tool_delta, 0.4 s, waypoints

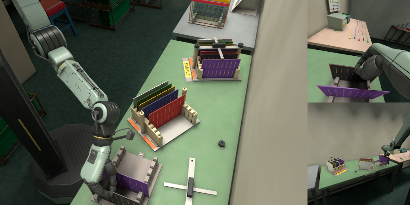R -148 757 304, 29 92 -26, -59 -4 -81, 0, tips 20 50 146, 23 63 148, 8 53 77, -13 50 69. Base. Camera 901, 0 73 68, 100 1 0

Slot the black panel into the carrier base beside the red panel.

R503502492500500500501t505531484i506470483m500500500r500502499 B500500500
